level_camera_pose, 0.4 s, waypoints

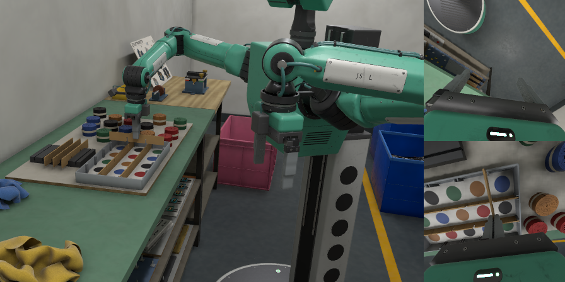R -239 509 1452, 0 100 0, 15 0 99, 2. L 132 326 768, 0 100 0, 32 0 -95, 110. Base. Camera 594, 2 34 94, 100 -5 0
R440627613500600500515500599002 L533581442500600500532500405110 B500500500

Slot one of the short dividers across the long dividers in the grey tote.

R441628613500600500515500599000
